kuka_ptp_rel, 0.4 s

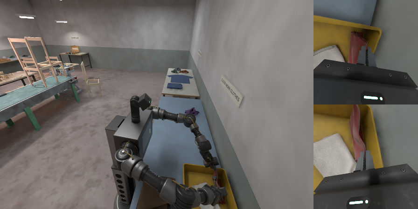R joints 90 24 -125 72 -10 7 44, 722 -119 162, 44 56 -70, 82 6 56, 4. L joints 91 0 -119 65 -53 -19 71, 716 61 153, 56 4 -83, 83 6 56, 4. Torso joints 814. Base. Camera 361 -722 1180, -18 84 -50, 97 22 2

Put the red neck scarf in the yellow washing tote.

R: PTP_REL {A1 -2.65, A2 2.31, A3 1.64, A4 5.31, A5 -1.28, A6 -5.27, A7 -2.08}
R: GRIP(6.3)
L: PTP_REL {A1 -2.08, A2 0.82, A3 -0.24, A4 5.08, A5 -0.51, A6 -3.77, A7 3.43}
L: GRIP(0.0)
